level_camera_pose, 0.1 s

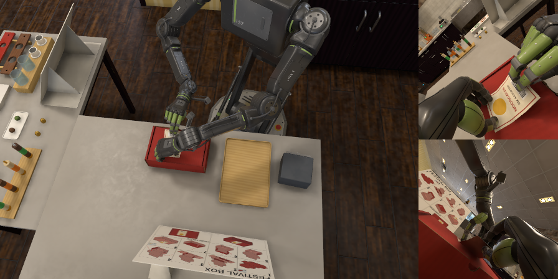R -187 1125 583, -33 45 -83, -2 -88 -47, 0, tips 16 43 122, 23 55 124, 6 56 124, -10 43 56, -22 42 51. L -201 1141 494, -1 100 0, 99 1 -14, 31, tips 14 -24 124, 21 -70 125, 4 -70 125, -12 -70 122, -28 -73 109. Base. Camera 2011, -3 90 43, 100 4 0
R453781396467545417498412453000t500500500i500500500m500500500r500500500l500500500 L450785374499600500599501486031t500500500i500500500m500500500r500500500l500500500 B500500500

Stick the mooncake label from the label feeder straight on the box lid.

Rt501505498i500498499m500498499l501499501 L450787374500600500599500486031
